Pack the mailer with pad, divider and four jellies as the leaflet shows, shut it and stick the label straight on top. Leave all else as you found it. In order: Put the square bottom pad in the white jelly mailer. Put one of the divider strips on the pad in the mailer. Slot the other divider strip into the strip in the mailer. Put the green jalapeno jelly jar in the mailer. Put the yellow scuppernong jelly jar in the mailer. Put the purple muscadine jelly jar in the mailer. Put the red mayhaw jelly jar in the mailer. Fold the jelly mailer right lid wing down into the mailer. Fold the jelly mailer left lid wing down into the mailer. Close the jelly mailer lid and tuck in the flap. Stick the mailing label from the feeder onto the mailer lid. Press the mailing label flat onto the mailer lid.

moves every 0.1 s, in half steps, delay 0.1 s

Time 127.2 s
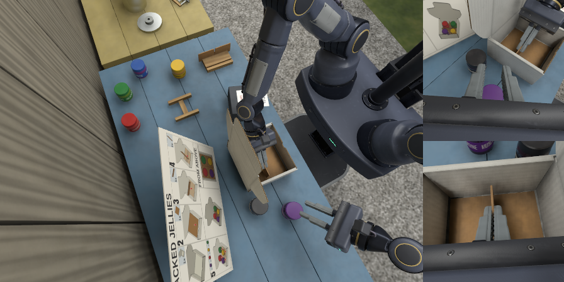C572 R545710299528571435408500461007e542598369 L563678262431557545555500584023e667597240

hold
hold
hold
R501496502
R499484503
R500466504501500502500
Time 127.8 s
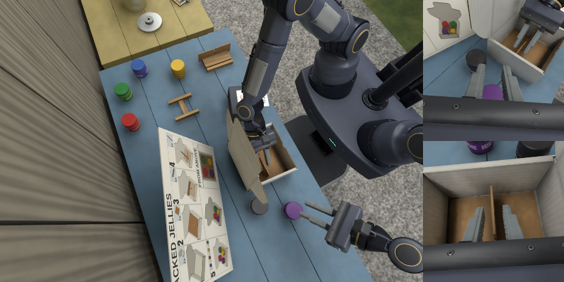C572 R545709299527571435408500461026e543597370 L563678262431557545555500584023e667597240

R500440507501502502500
R497424514500506500500
R486440542503514498500
R476464570505524497500
R468480591505532497500
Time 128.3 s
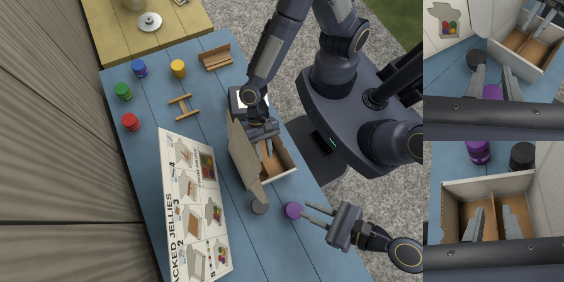C572 R542694307521572434404501472026e554585379 L564678262431557545555500584023e667597240

R467490597506534498500
R465494598506536498500
R465496598505536497500
R465496601506536498500
R465496601508536497500
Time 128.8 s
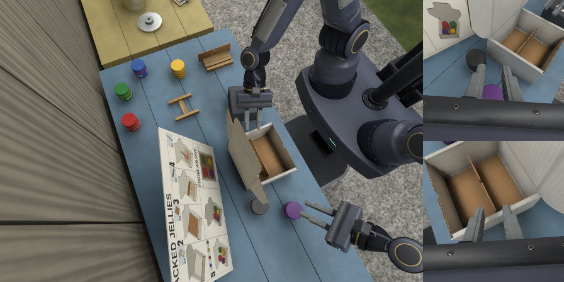C572 R532692334499575434400504505026e562579396 L563678262431557545555500584023e667597240

R465494598508534497500
R465494601506536498500
R466496600506536498500
R466496603508536497500
R464496604508536497500
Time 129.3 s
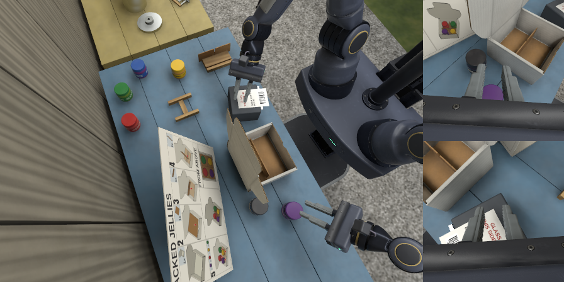C572 R523691361480579443408505538026e571576406 L563678262431557545555500584023e667597240

R464494604506536498500
R468494601506534498500
R467494604506536498500
R467494604508536497500
R468494601508536497500
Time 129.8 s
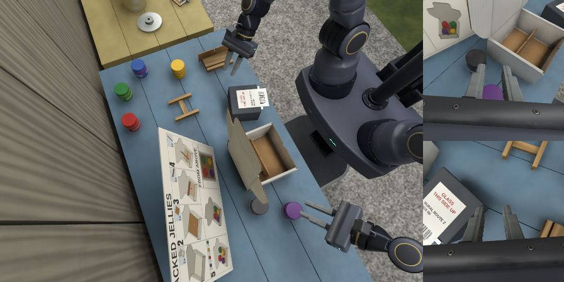C572 R513690389465583457426504567026e576575411 L563678262431558545555500584023e666597240

R469494603506536498500
R469496603506536498500
R467496604506536498500
R470500598506534498500
R472520582506530498500e452516488
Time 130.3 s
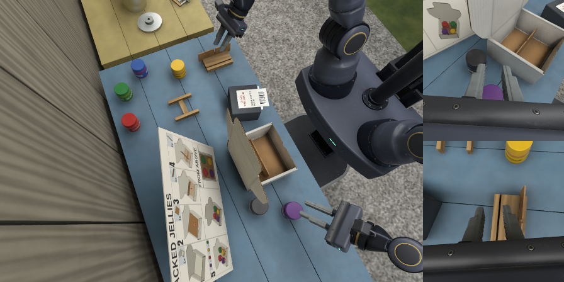C572 R504689416455586475452501588026e573576411 L563678262431558545555500584023e666597240

R474542559503522498500e436526489
R482548531503512498500e443528496
R492538510e461522501
R497518499501500502500e482512502
Re494504502
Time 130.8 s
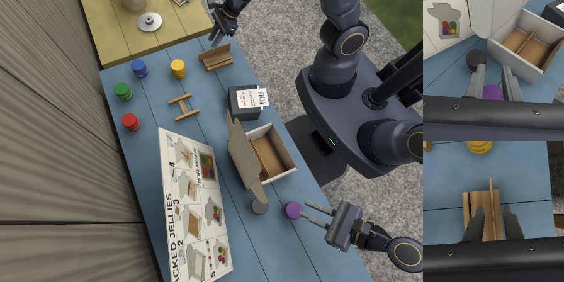C572 R499699424454587481461500592026e561582410 L563678262431558545554500584023e666597240

R503500501
hold
hold
R498514497
R492532495
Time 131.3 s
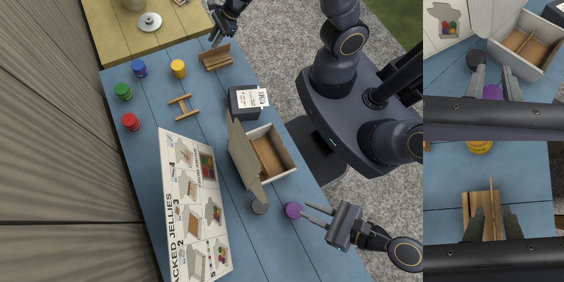C572 R499700424454587481461499592026e560583410 L563678262431558545555500584023e666597240

R490542495
R491540494498498501500
R494534494
R495526496
R498514497
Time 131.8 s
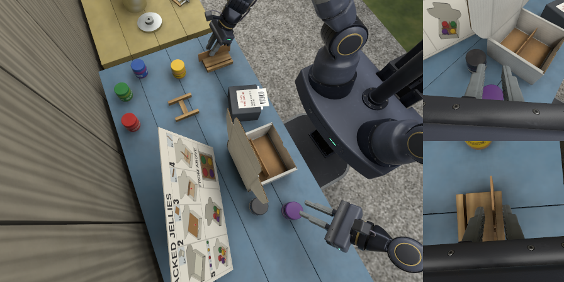C572 R497710422454586480461500592026e551589412 L563678262431558545554500584023e666597240

hold
hold
R501498502499500498474 L500494504508494497503
L500490507515488493500
L500486512520484490500
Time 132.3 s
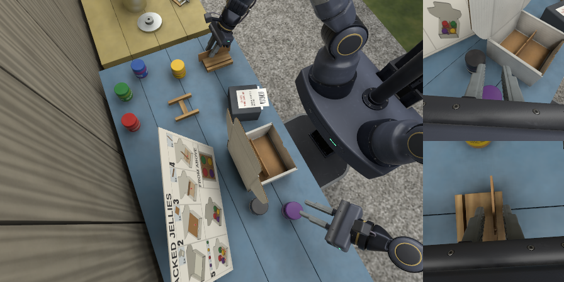C572 R496711422454587480461501592026e550590412 L563677263431557545551494586026e666597241

R503496501 L500482514524480489500
R503480501 L500482514527480490500
R502458499 L501482513529480489500
R502430496 L501482513527480487500
R505414490497502499500 L500482514527478487500
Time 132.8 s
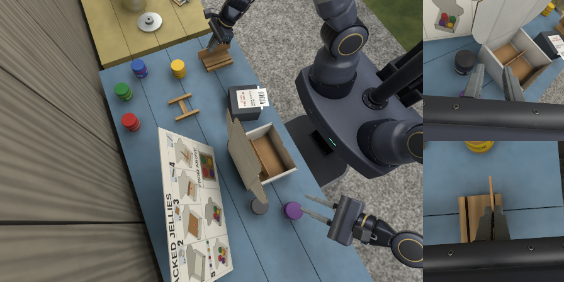C572 R496702422454587480461500592002e557585410 L563673266429554545532468589026e666592245

R514416463487504494500 L500480514527478487500
R522432431475504487500 L499480513529480489500
R528450413469504484500 L499482513529480489500
R532460409468506483500 L500482514527480487500
R533464407465506482500 L500480514526478488500
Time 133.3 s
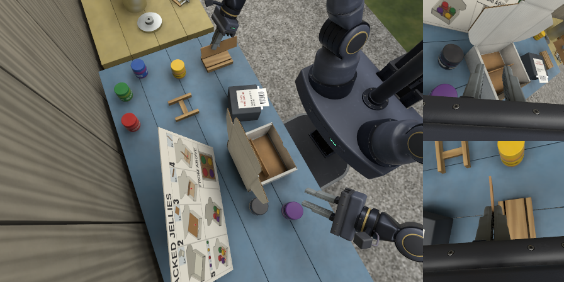C572 R502685404462585464466524591002e572576408 L562668270426551544509442581026e665588250

R532464406465506482500 L500482514526478488500
R531464404466506484500 L500484514527480487500
R532462406466506484500 L499482513529480489500
R532460406466506484500 L500480514529478489500
R530462410466504484500 L500482514526480488500
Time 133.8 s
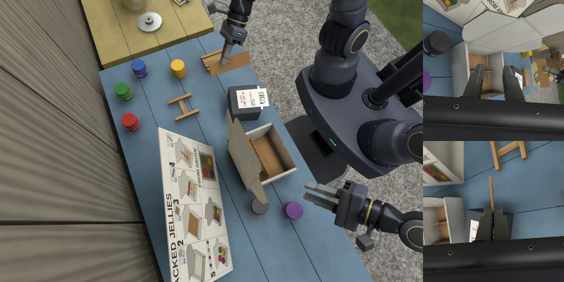C572 R510676378472575440478556580002e579574410 L561663273423548542487424563026e665583256

R532462409466504484500 L499482513526480488500
R530462410468506483500 L499482513526480488500
R533464410468506483500 L501482513527480487500
R532466413466506484500 L500482514529480489500
R533472417466506484500 L500484514527480490500
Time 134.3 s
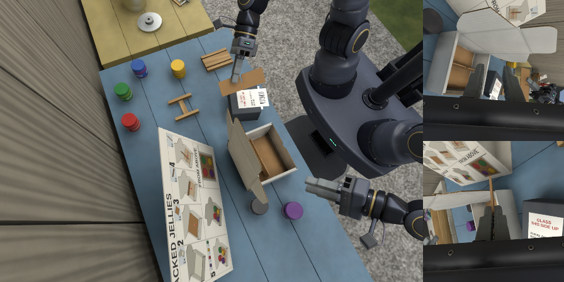C572 R519666354479557421492580560002e581573410 L561659277421547539467413538026e664578264

R534476416467504481500 L497486514526480488500
R535482421467504481500 L485494517521482489500
R535486425468504483500 L472504520515486493500e501526450
R539490423468504480500e463508457 L468512520510492496500e496542424
R539494428468504480500 L471514514e486542430
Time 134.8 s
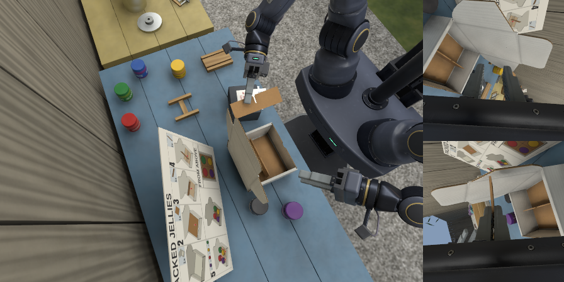C572 R528662332484534407511594533002e573574402 L555658281419547535456412516026e663581258

R538500433468504480500 L484508508
R538506437468504480500 L496502505
R541508438468504480500
R541510441470504479500
R539510442470504479500
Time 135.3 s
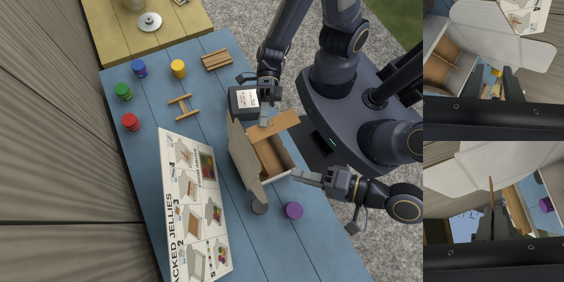C572 R538663314485509402530595504002e557582386 L553660282419547535456412516026e662584254

R537510439470502479500e440558417
R529508430475502483500
R523504421479502485500
R512498433487502491500
R500496452
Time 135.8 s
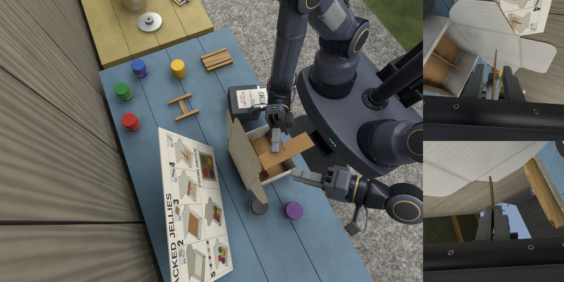C572 R545665295482491402544588484001e547595367 L553660282419547535456412516026e662584254

R498494478498500501500
hold
R501498502
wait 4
L500500504
hold
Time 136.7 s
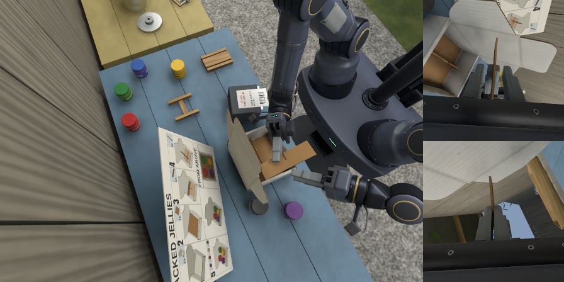C572 R544665291482490402544588483001e547595366 L553660282419547535456412516026e662585253

L502498503
hold
hold
L487506509
L474512514500502500500
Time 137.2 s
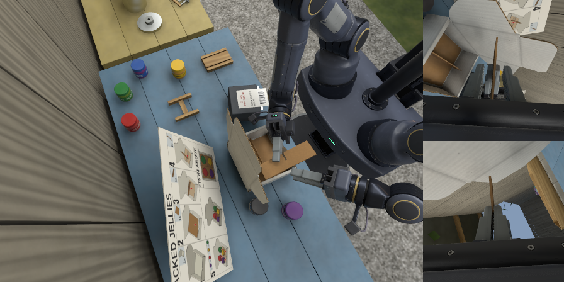C572 R544665292482490402544588483001e547595366 L553660283419547535456412517026e661586251

L466516517
L468516516500502500500
L472514516
L479508511
hold
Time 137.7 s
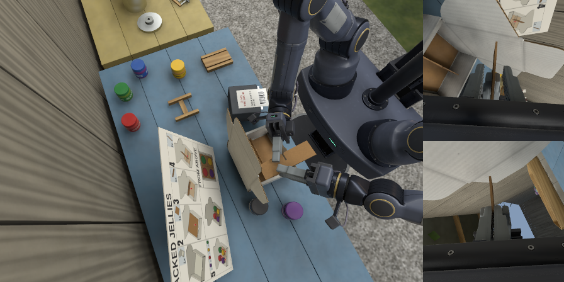C572 R544665291482490402544588483001e547595366 L544664287420547537456412517026e654604232

L499500506
L502500503
hold
hold
L502498503500500500473
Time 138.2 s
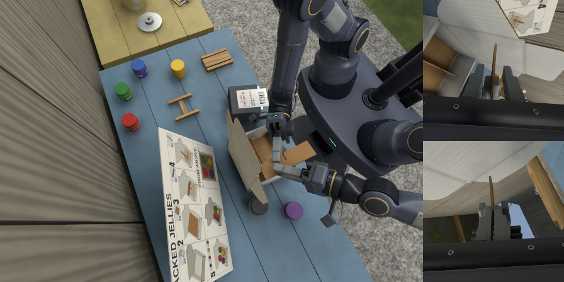C572 R544665291482490402544588483001e547595366 L543665287420547537456412517026e653606231

hold
hold
hold
hold
hold
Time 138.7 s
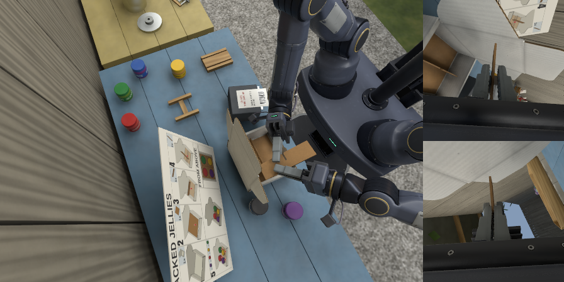C572 R544665291482490402544588483001e547595366 L543665287420547537456412517003e654606231

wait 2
R501500502500500500540
R501500502500500500540
R501500502500500500540
R501498502500500500540
R501498502500500500540
R501498502500500500540
